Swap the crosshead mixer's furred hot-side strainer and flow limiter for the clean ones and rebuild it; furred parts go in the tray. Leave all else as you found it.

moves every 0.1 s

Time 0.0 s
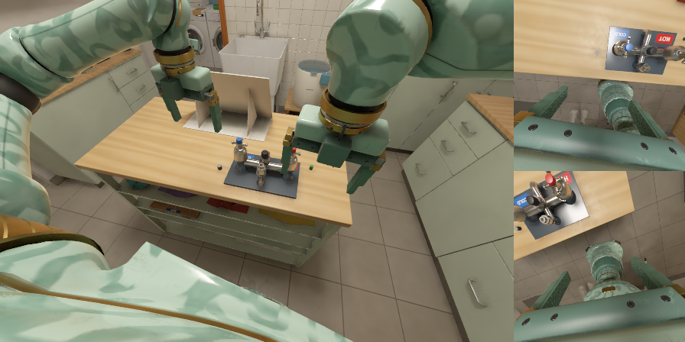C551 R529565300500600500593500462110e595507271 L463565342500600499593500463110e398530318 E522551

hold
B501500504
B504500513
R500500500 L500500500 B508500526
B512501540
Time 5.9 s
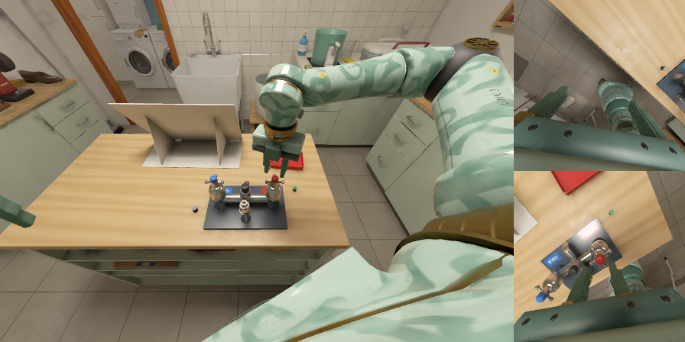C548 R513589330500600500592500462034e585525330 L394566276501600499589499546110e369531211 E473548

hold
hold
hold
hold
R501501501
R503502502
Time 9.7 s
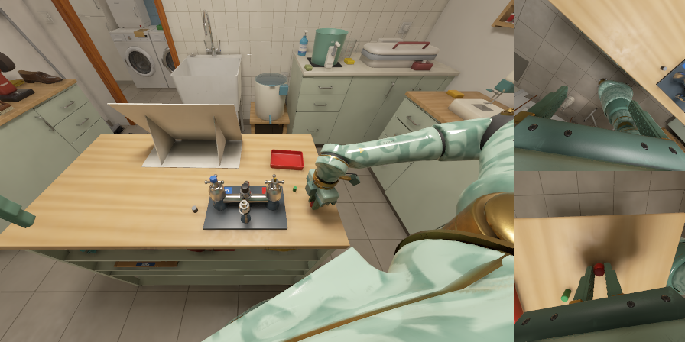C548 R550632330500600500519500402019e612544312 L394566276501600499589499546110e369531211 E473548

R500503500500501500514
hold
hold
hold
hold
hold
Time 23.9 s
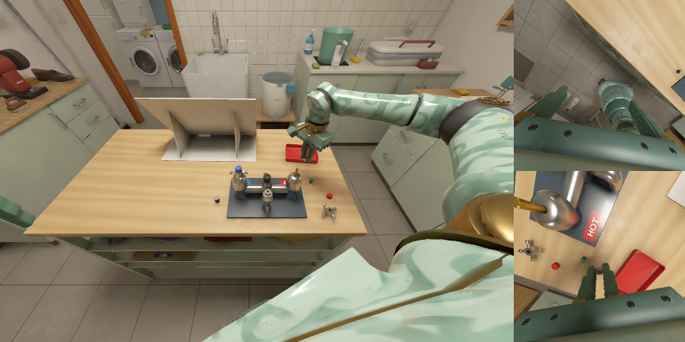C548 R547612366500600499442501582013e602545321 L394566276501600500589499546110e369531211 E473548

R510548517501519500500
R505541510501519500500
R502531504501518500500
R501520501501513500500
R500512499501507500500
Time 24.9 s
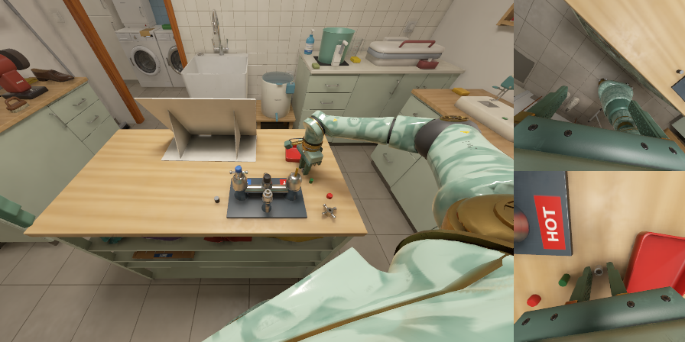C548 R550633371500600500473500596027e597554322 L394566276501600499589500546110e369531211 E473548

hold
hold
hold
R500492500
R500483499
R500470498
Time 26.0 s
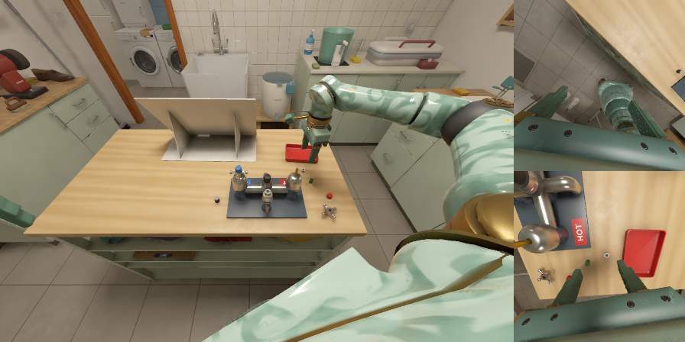C548 R546603365500600501489499599063e603544320 L394566276501600499589500546110e369531211 E473548

R482461469499513500500
R480468464499513499500
R477476459500513499500e497492503
R476485457499513500500
R480499465499513500500
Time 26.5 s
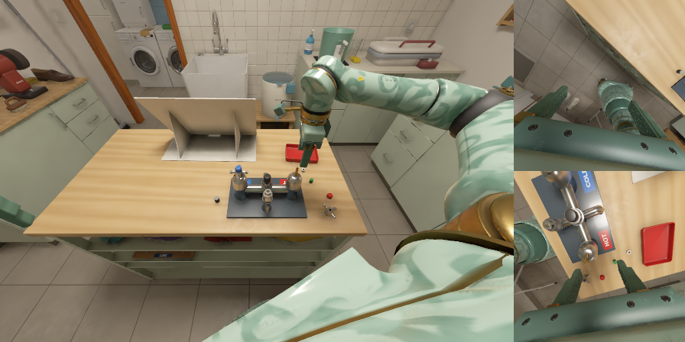C548 R534590345500600501513499599063e603540321 L394566276501600499589499546110e369531211 E473548

R487513477499513500500
R493522488499513501500
R498524496499512501500
R500519499499509500500
R500511500500505500500
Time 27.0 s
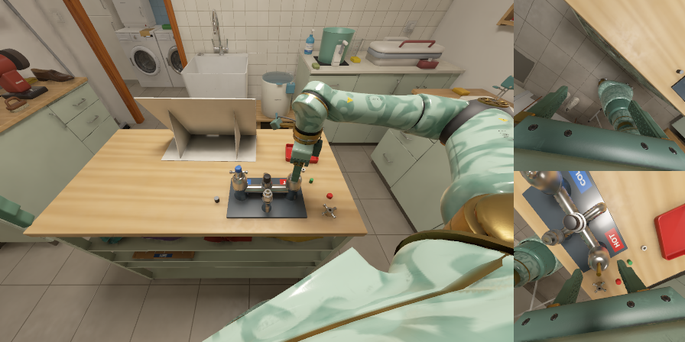C548 R532600341501600500533500595063e601544321 L394565276501600499589500546110e369531211 E473548

R499505500
R500503500
hold
R500500499
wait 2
R500506500
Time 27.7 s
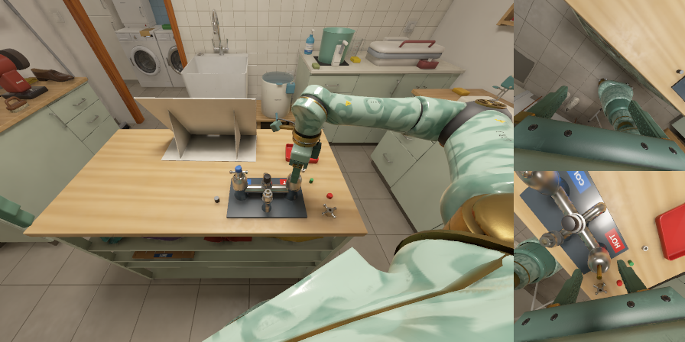C548 R532601341500600500533499594063e601545321 L394566276501600499589499546110e369531211 E473548

R500514499
R501521499
R500523500
R500518500
R500511500500500501500
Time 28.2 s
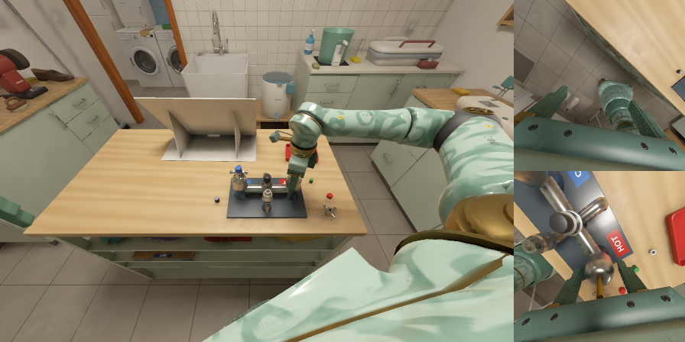C548 R532611341500600500533500594063e601549321 L394566276501600499589499546110e369531211 E473548

R501505500
R500502500
hold
hold
R501500499500500500460
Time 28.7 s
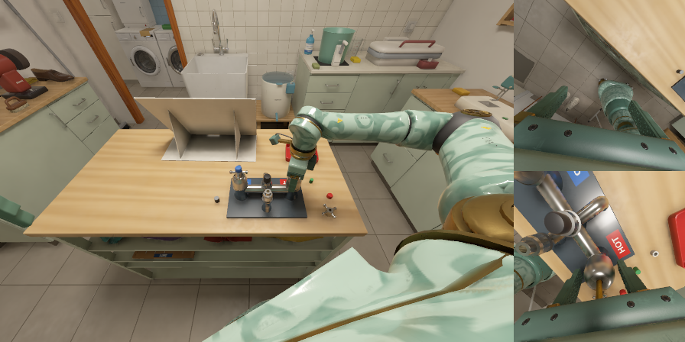C548 R532613341500600500533500594063e601549321 L394566276501600499589499546110e369531211 E473548

R501500499500500500460
R500500500500500500460
R500500500500500500490
R500500500500500500490
R500500500500500500490
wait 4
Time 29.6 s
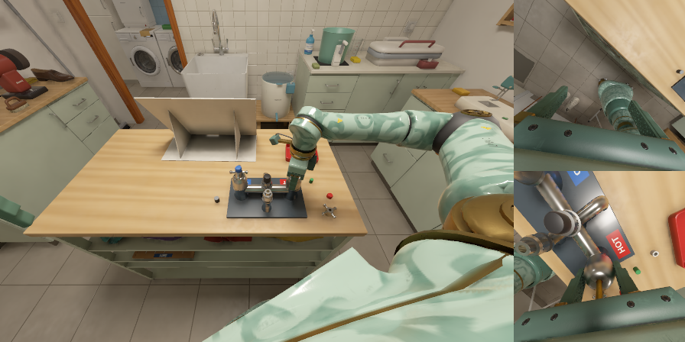C548 R532613341500600500533500594048e601550321 L394566276501600499589499546110e369531211 E473548

R500493499
R501483499
R501469500
R500457500
R500451499
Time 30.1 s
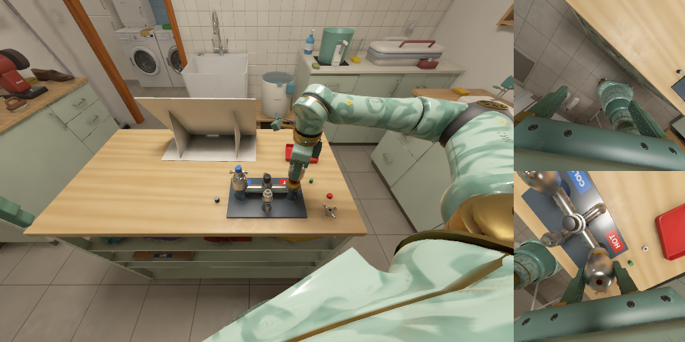C548 R532598341499600500533500594048e602545321 L394565276501600499589500546110e369531211 E473548

R500451501500501499500e496479504
R499465510
R497484520
R496507529
R495524536
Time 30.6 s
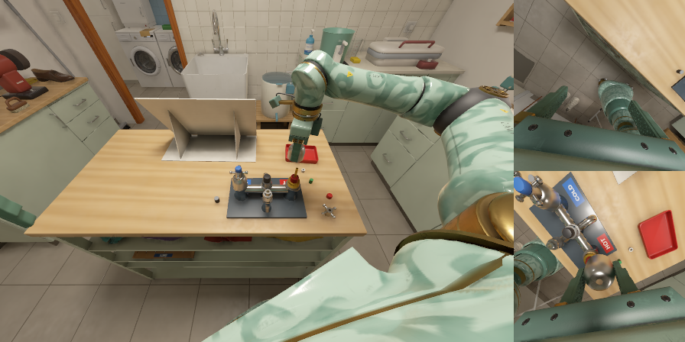C548 R530590351500600500534500594048e598540324 L394566276501600499589500546110e369531211 E473548

R495535538
R495540536
R496543532501500501500
R496546529
R496548526
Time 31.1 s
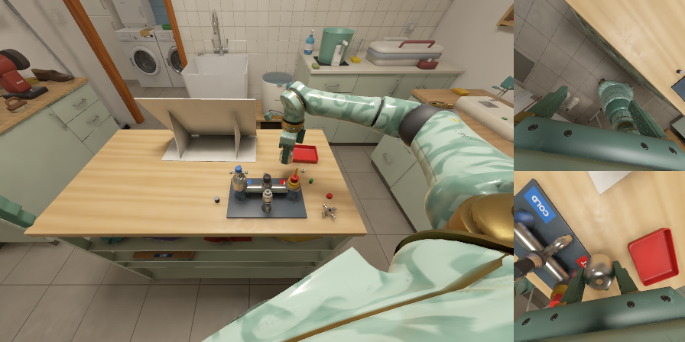C548 R528613369500600499534501594048e589549328 L394566276501600500589500546110e369531211 E473548

R497549522501501500500
R498542515
R499533508
R500521503
R500512500
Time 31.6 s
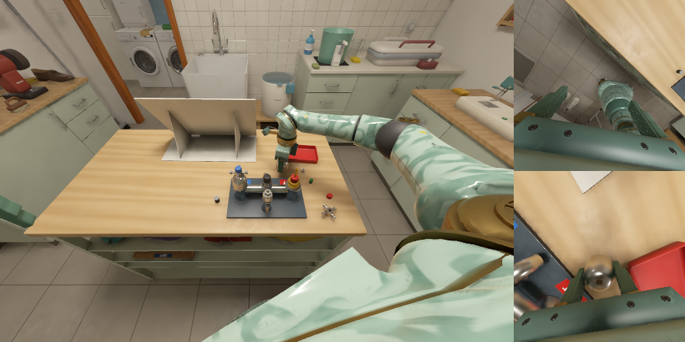C548 R527631374500600500534500594048e581559329 L394566276501600499589500546110e369531211 E473548

R500506499
R500503499500500500515
hold
hold
hold
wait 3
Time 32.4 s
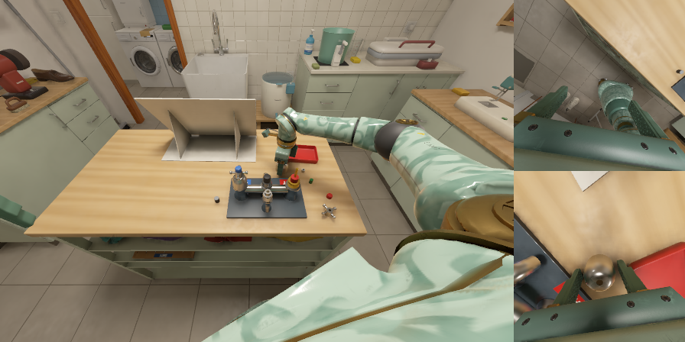C548 R527632374500600500534500594063e581560329 L394566276501600499589499546110e369531211 E473548

R500492500
R500481500
R501466500
R501454498
R501447494
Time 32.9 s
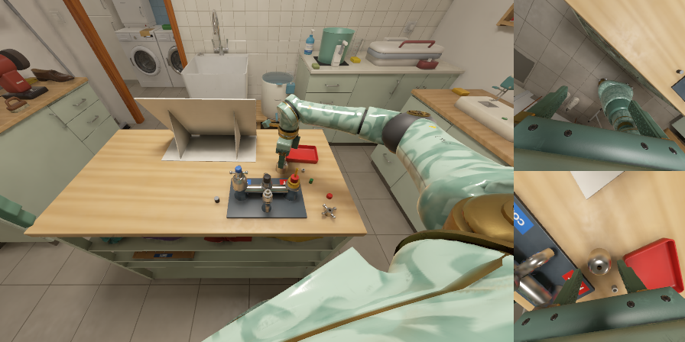C548 R527622374500600500534500594063e584554330 L394566276501600499589500546110e369531211 E473548

R502446487
R504449476
R506455465500501500490
R507464456e522482490
R507472450
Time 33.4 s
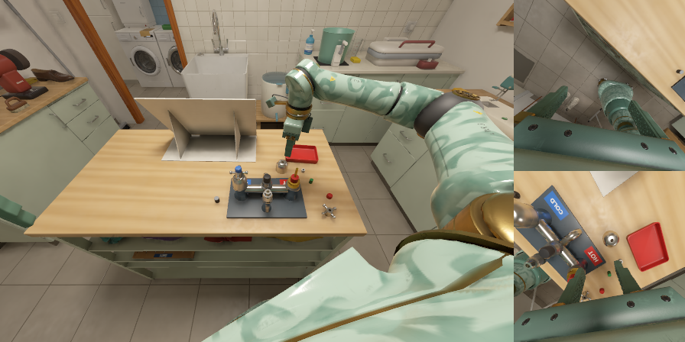C548 R529594360500600501535499594053e594542326 L394566276501600499589499546110e369531211 E473548

R507483449
R507494452
R505511469
R502526487
R500534497
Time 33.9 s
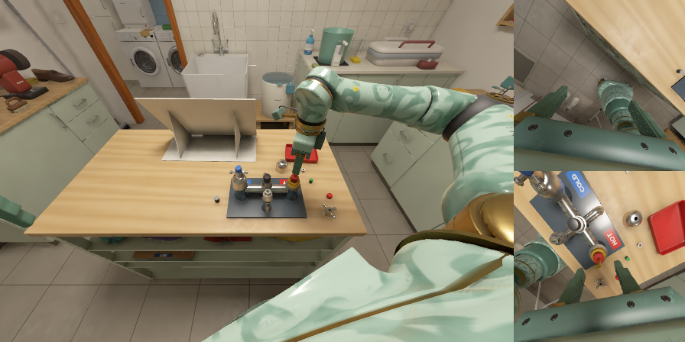C548 R532595341500600501535499594053e601543322 L394566276501600500589499546110e369531211 E473548

R500535499
R500525499
R500514499
R500507499
R500504500
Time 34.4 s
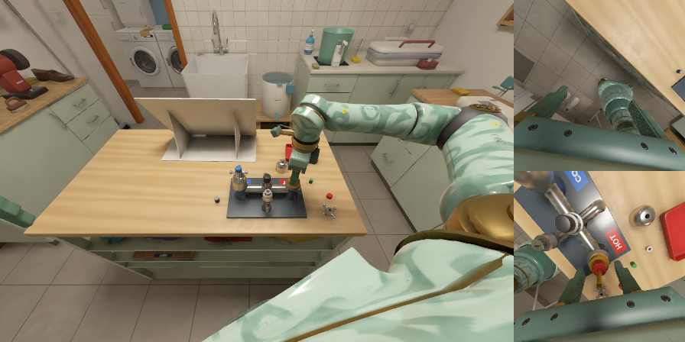C548 R532607341500600500535500594053e601547321 L394566276501600500589499546110e369531211 E473548

hold
hold
hold
hold
R500506499
R500513498
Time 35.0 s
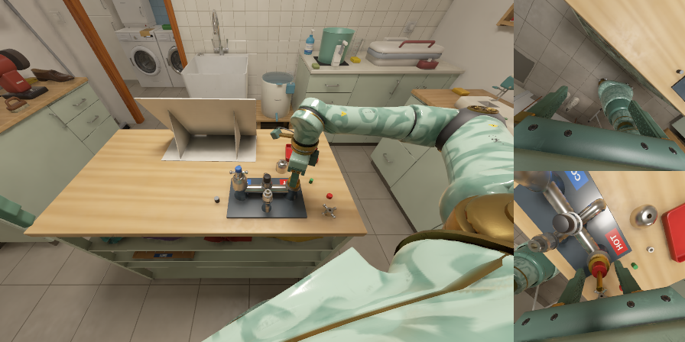C548 R532609341500600500535500594053e601548321 L394566276501600499589499546110e369531211 E473548

R500514499
R500511500
R500506500
R500503500
hold
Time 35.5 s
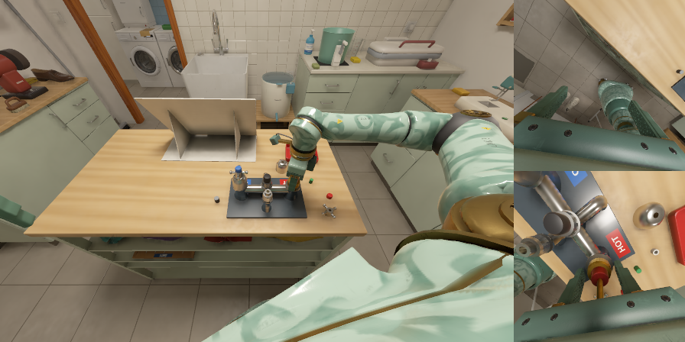C548 R532613341500600500535500594053e601550321 L394566276501600499589499546110e369531211 E473548

hold
R500500499500500500460
R500500499500501500460
R501500499500500500460
hold
hold
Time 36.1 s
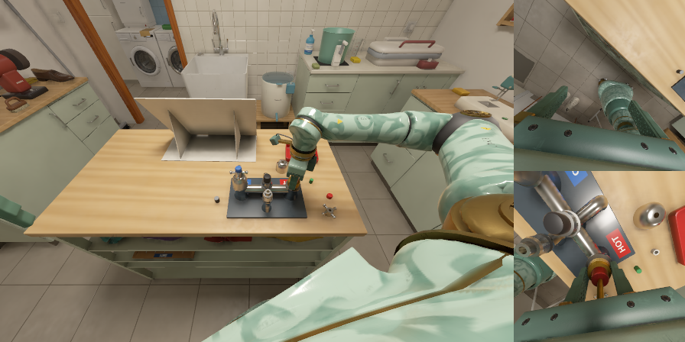C548 R532613340500600500535500594039e601550321 L394566276501600499589499546110e369531211 E473548

hold
R500500500500478499500
R500500500500454499500
R500500500500444500500e500491502
R500500500500443500500
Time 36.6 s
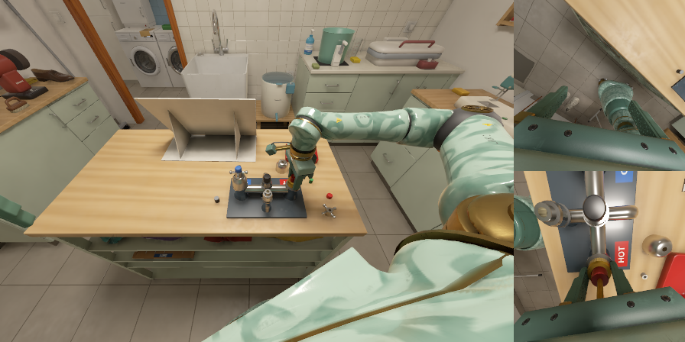C548 R532613341500600500473500596039e600548322 L394566276501600499589499546110e369531211 E473548

R500500500500444500500
R500500500500444500500
R500500500500445500500
R500500500500444500500
R500500500500444500500
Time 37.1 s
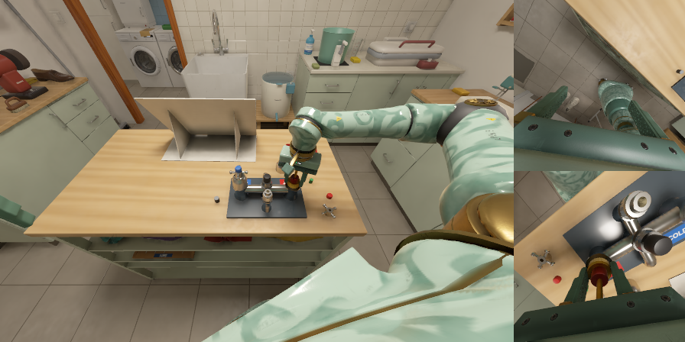C548 R532613340500600500403500525039e600545322 L394566276501600499589500546110e369531211 E473548

R500500500500445500500
R500500500500445500500e498492502
R500500500500445500500
R500500500500445500500
R500500500500444500500
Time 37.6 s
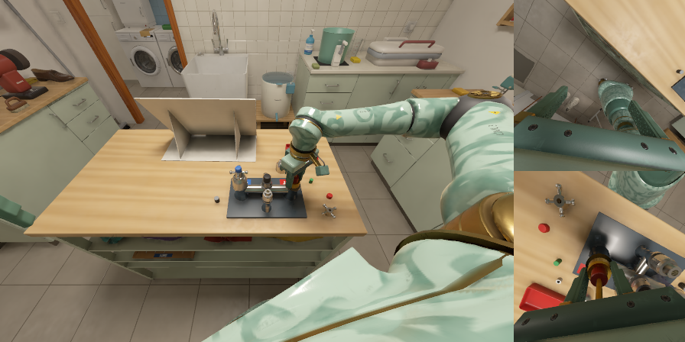C548 R532613340500600500429500429039e600542323 L394566276501600499589500546110e369531211 E473548

R500500500500444500500
R500500500500445500500
R500500500500445500500
R500500500500445500500e497492502
R500500500500445500500
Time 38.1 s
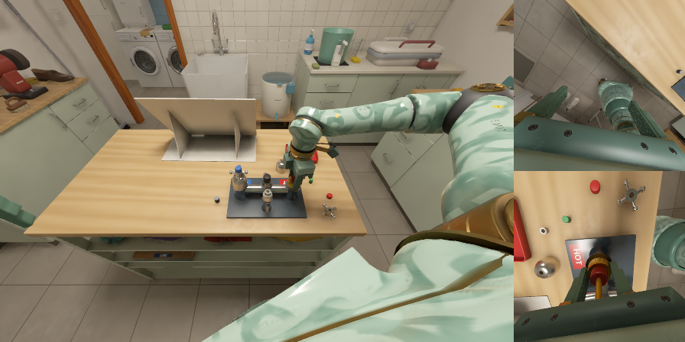C548 R532613341500600500525500403039e599539323 L394566276501600499589500546110e369531211 E473548

R500500500500444500500
R500500499500444500500
R500500499500444500500
R500500499500444500500
R500500499500445500500
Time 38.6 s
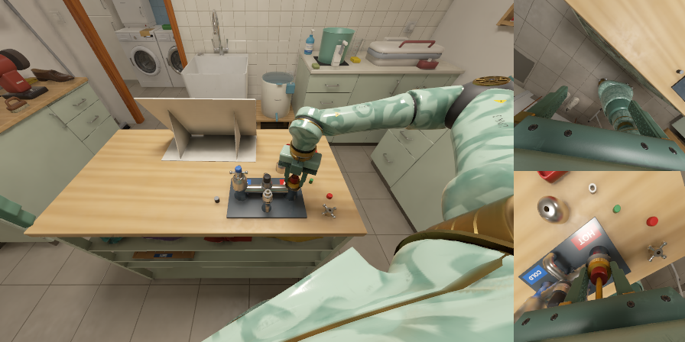C548 R532613341500600500596500472039e598536324 L394566276501600499589500546110e369531211 E473548

R500500499500444500500
R500500499500448500511e496492502
R500500499500468500500
R500500500500488500500
hold
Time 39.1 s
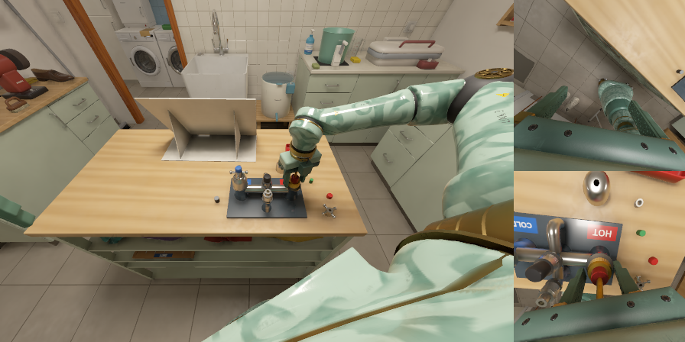C548 R532613340500600500595500532050e598533324 L394566276501600499589499546110e369531211 E473548

R500500500500504500500
R500500499500523500500
R500499499500543500500
R500499500500553500500
R501500500500555500500
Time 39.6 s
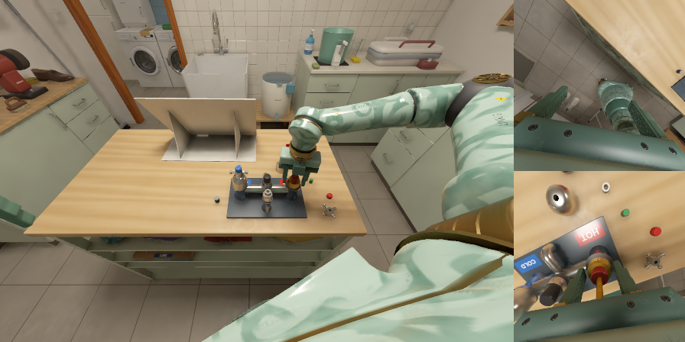C548 R532613340500600500598500480050e598535324 L394566276501600499589499546110e369531211 E473548

R500500500500555500500
R500499500500555500500
R500499500501555500500
R501500499501554500500e501503499
R500500499500554500500
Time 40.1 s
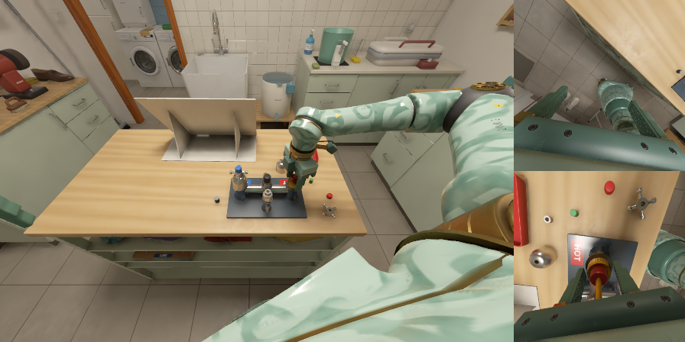C548 R532613340500600500524500403050e599538323 L394566276501600499589499546110e369531211 E473548

R500500500500555500500
R500500500500554500500
R500499500500555500500
R500499500500554500500
R500500500501554500500
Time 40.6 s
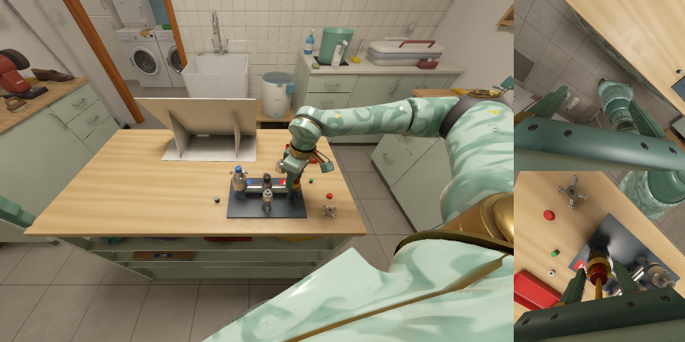C548 R532613341500600500430500429050e599542323 L394566276501600499589499546110e369531211 E473548

R500500499501555500500e501503499
R500500499500554500500
R501499500500554500500
R501500500500554500500
R500500500500554500500
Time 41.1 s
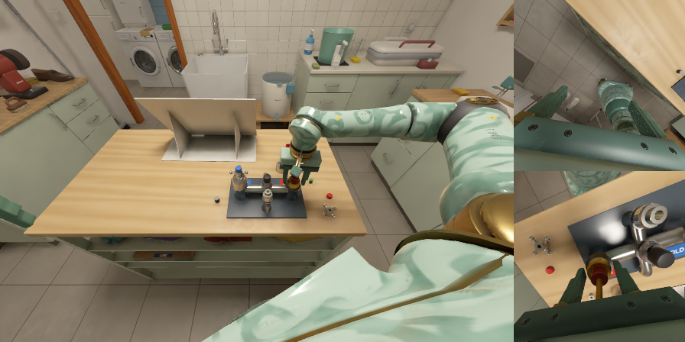C548 R532613341500600500403500523050e600544322 L394566276501600499589499546110e369531211 E473548

R500500499500555500500
R500500499500554500500e501503499
R500500499500554500500
R500499500500555500500
R500500500500550500500
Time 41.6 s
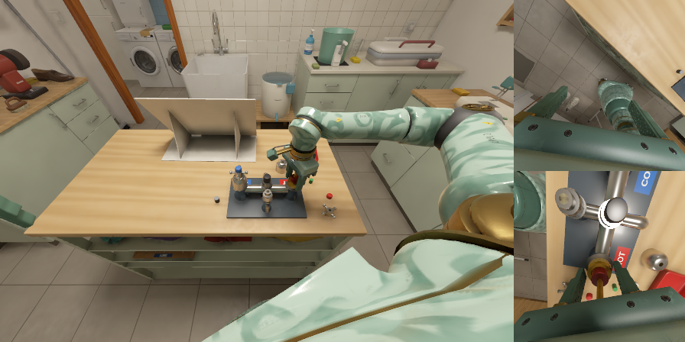C548 R532613341500600500467500595050e600547322 L394566276501600499589499546110e369531211 E473548

R500500500500532500500
R500499499500512500500
hold
R500499500500499500460
R501500500500499500460
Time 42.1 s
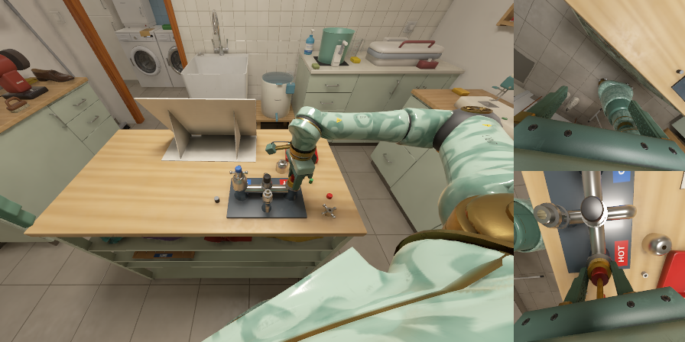C548 R532613340500600500486500599039e600548322 L394566276501600499589499546110e369531211 E473548

R501500500500500500490
R501500500500500500490
R500500500500500500490
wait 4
R501500500500477500500
R501500500500455500500
R501500500500446500500e499492502
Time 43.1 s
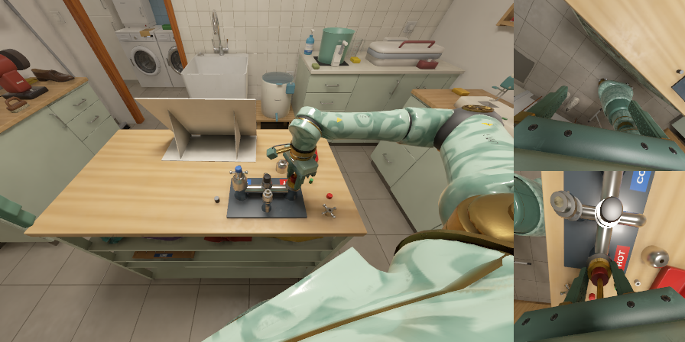C548 R532613341500600500464500593039e600547322 L394566276501600499589499546110e369531211 E473548

R500500500500445500500
R500500500500446500500
R500500500500445500500
R500500500500445500500
R500500500500446500500
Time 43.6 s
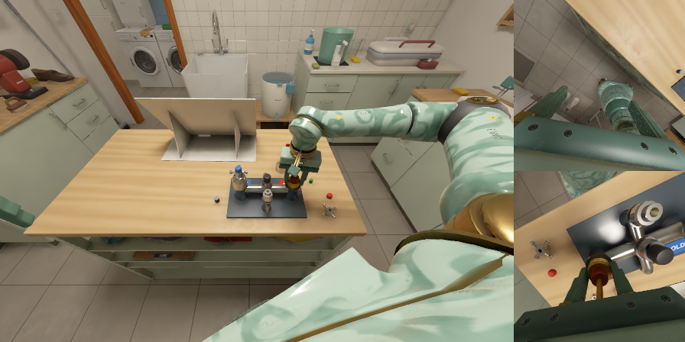C548 R532613340500600500400500508039e600544322 L394566276501600500589500546110e369531211 E473548

R500500500500446500500
R500500500500445500500e498492502
R500500500500445500500
R500500500500445500500
R499500500500445500500
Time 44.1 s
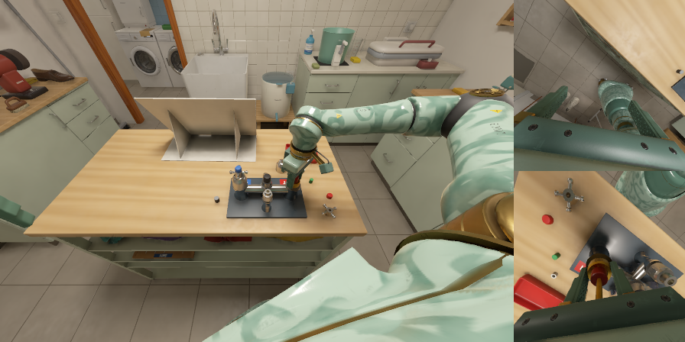C548 R532613340500600500441500420039e600541323 L394566276501600499589500546110e369531211 E473548

R499500500500445500500
R499500500500446500500
R499500500500446500500
R499500500500446501500
R499500499500445501500e498493501
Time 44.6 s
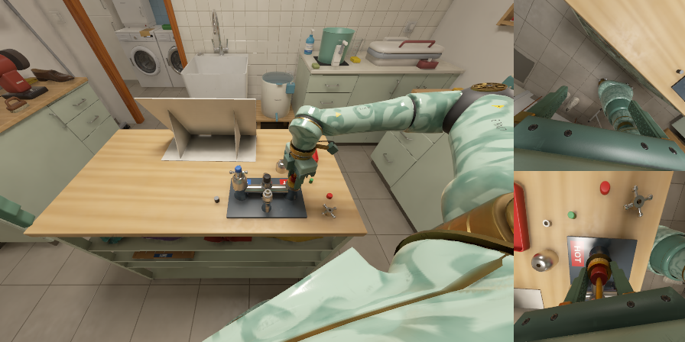C548 R532612341500600500538500407039e599539323 L394566276501600499589500546110e369531211 E473548

R499500499500446500500
R499500499500445500500
R499500499500445500500
R500500499500446500500
R500500499500446500500
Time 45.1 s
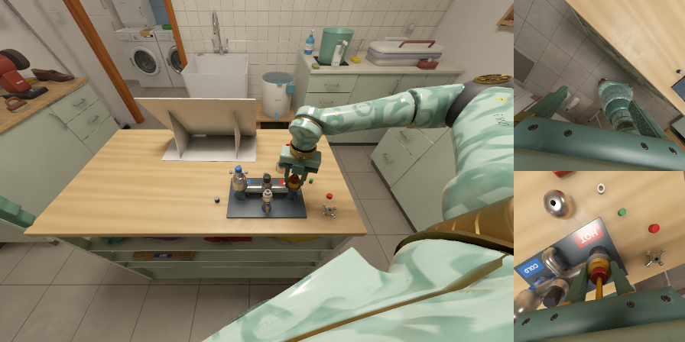C548 R532613341500600500599500483039e598535324 L394566276501600499589500546110e369531211 E473548

R500500499500449500510e498493501
R500500499500468500500
R500500499500488500500
hold
R500500500500504500500
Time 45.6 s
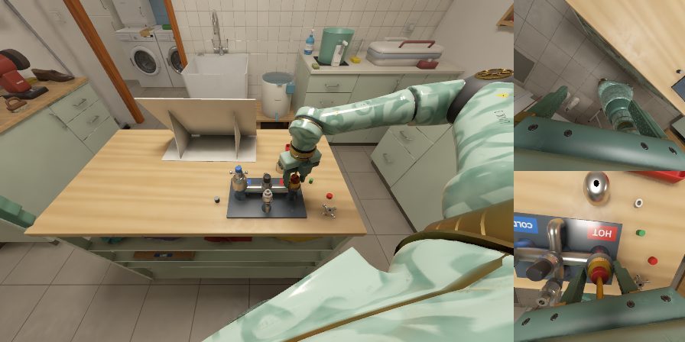C548 R532613341500600500595500532049e598534324 L394566276501600499589499546110e369531211 E473548

R500500500500523500500
R500499500500543500500
R500499500500553500500
R501500499500554500500
R501500499500555500500
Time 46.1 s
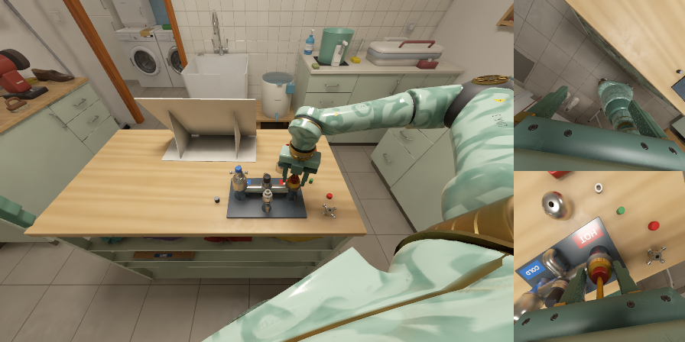C548 R532613341501600500592499460049e598536324 L394566276501600499589499546110e369531211 E473548

R500499500500555501500
R500499500500554501500e501502499
R500500499500554500500
R500500499500555500500
R500500500500554500500
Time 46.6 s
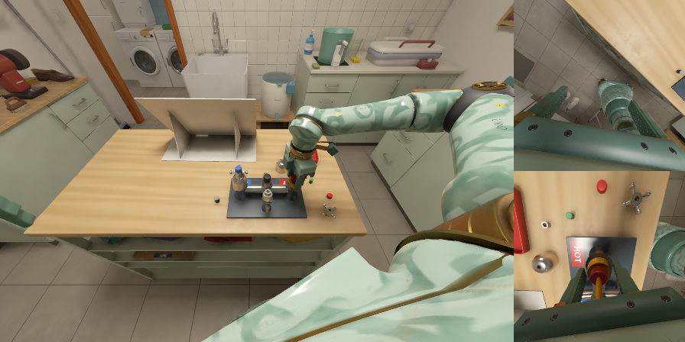C548 R532613340500600500514500401049e599539323 L394566276501600499589499546110e369531211 E473548

R500500500500555500500
R500499500500554500500
R500499500500554500500
R500500499500554500500
R501500499500554500500
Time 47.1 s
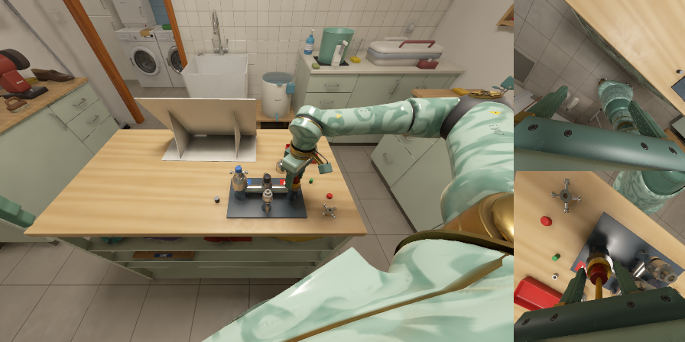C548 R532613340500600500423500436049e600542323 L394566276501600499589499546110e369531211 E473548

R500500500500555500500e500501500
R500500500500555499500
R500499500500554499500
R500499499500554500500
R500500499500554500500
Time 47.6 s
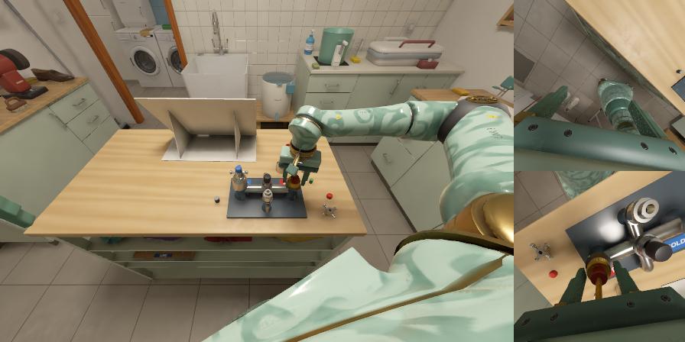C548 R532612341500600500405500532049e600544322 L394566276501600499589499546110e369531211 E473548

R501500499500555500500
R500500500500555500500
R500500500500555500500
R500500500500550500500
R501500500500532500500
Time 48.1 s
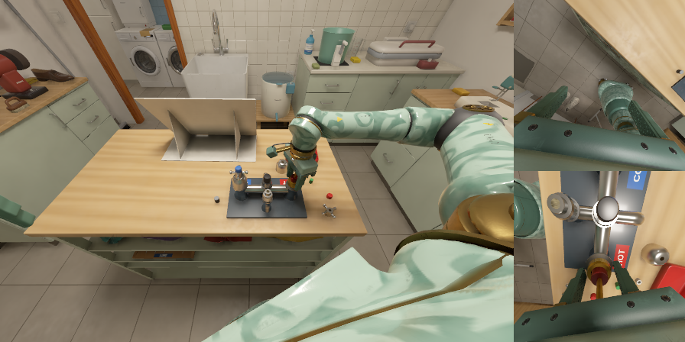C548 R532613341500600500476500597049e600548321 L394566276501600499589499546110e369531211 E473548

hold
R500499499
R500499499500500500460
R500500499500500500460
R500500500500499500460
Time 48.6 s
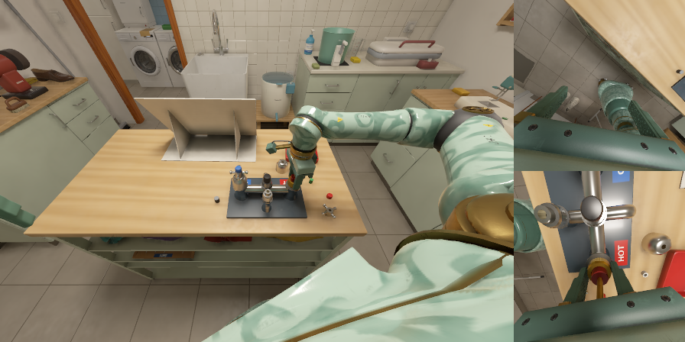C548 R532613340500600500486500599040e601548321 L394566276501600499589499546110e369531211 E473548

R500500500500499500490
R500500500500500500490
R500500500500500500490
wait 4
R500500500500478500500e500494501
R500500500500455500500
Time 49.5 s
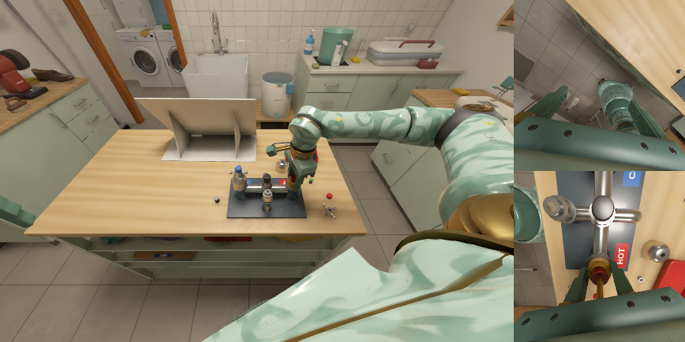C548 R532613341500600500464500593040e600547322 L394566276501600499589500546110e369531211 E473548

R500500500500446500500
R500500500500446500500
R500500500500446500500
R500500500500445500500
R500500500500445500500
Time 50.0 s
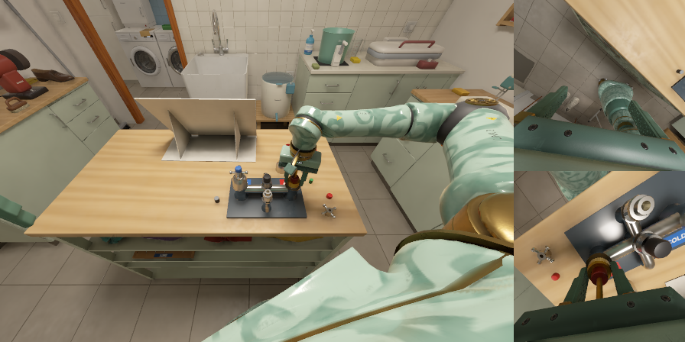C548 R532613341500600500404500529040e600545322 L394566276501600499589500546110e369531211 E473548

R500500500500445500500
R500500500500446500500e499492502
R500500500500445500500
R500500500500445500500
R500500500500446500500
